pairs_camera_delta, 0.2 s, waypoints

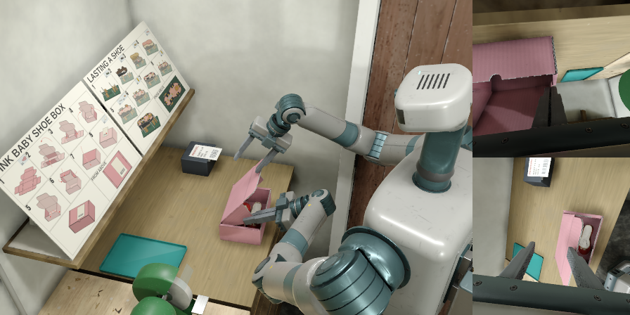R 38 16 1599, -48 61 63, 85 49 17, 70. L 38 204 1618, -87 25 43, -19 64 -74, 2. Base. Camera 2159, -4 -78 -63

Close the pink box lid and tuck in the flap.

R: position x=+23 y=+23 z=+12 rotation rx=-0.7 ry=+2.1 rz=-1.7 | L: position x=+0 y=+1 z=+1 rotation rx=-0.5 ry=+0.4 rz=-0.4 grip=-2 | base forward=+0 left=+0 turn_left=+0.0
